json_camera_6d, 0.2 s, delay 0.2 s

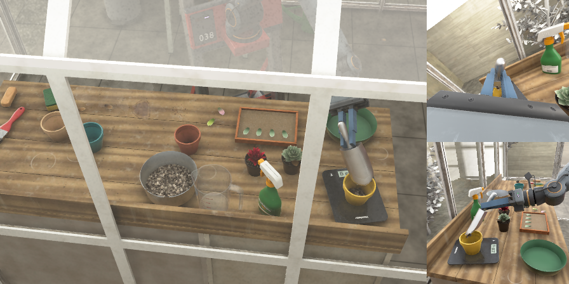R 412 2 1673, -8 90 -43, -77 21 60, 17. Camera 1522, -4 -64 -77
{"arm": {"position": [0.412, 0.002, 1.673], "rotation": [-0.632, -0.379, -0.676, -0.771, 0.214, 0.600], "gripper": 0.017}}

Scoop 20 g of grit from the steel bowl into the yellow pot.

{"arm": {"position": [0.407, 0.006, 1.662], "rotation": [-0.681, -0.316, -0.661, -0.725, 0.167, 0.668], "gripper": 0.000}}
